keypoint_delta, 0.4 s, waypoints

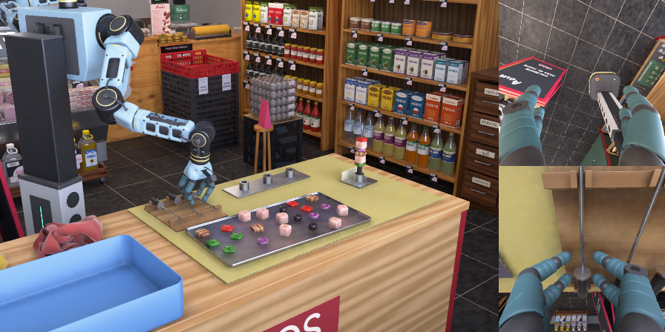R -171 717 1686, -14 97 18, -80 0 -60, 29, tips 19 -23 131, 19 23 131, -19 23 131, -19 -23 131. L -711 368 2523, 0 100 0, 85 0 -53, 112, tips 19 66 131, 19 -66 131, -19 -66 131, -19 66 131. Base. Camera 751, 0 34 94, 100 0 0

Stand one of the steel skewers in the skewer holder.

R499500499493500495508500506t500505500i500495500m500495500r500505500 L500500500 B500500500
